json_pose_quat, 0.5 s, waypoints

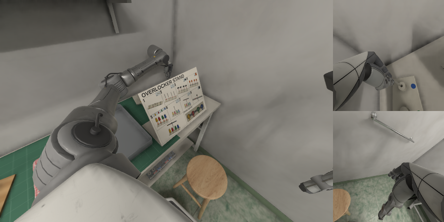R 350 -161 323, 0 0 -100, 54 -84 0, 104, tips 9 -10 133, 25 112 135, 7 113 135, -11 113 131. L 773 555 128, 4 -1 -100, -100 -1 -4, 0, tips 17 -40 135, 17 -60 135, 7 -49 68, -11 -47 60. Base. Camera 120 53 552, 56 45 -70, 62 -78 0
{"right": {"position": [0.350, -0.161, 0.323], "rotation": [0.001, 0.960, 0.281, 0.001], "gripper": 0.104, "thumb": [0.009, -0.010, 0.133], "index": [0.025, 0.112, 0.135], "middle": [0.007, 0.113, 0.135], "ring": [-0.011, 0.113, 0.131]}, "left": {"position": [0.773, 0.555, 0.128], "rotation": [0.012, -0.710, 0.704, -0.017], "gripper": 0.000, "thumb": [0.017, -0.040, 0.135], "index": [0.017, -0.060, 0.135], "middle": [0.007, -0.049, 0.068], "ring": [-0.011, -0.047, 0.060]}, "base": [0.000, 0.000, 0.000]}

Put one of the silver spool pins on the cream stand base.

{"right": {"position": [0.349, -0.161, 0.323]}, "left": {"position": [0.773, 0.556, 0.124], "rotation": [0.017, -0.711, 0.703, -0.017], "thumb": [0.015, -0.049, 0.131], "index": [0.019, -0.051, 0.133], "middle": [0.007, -0.048, 0.068]}}
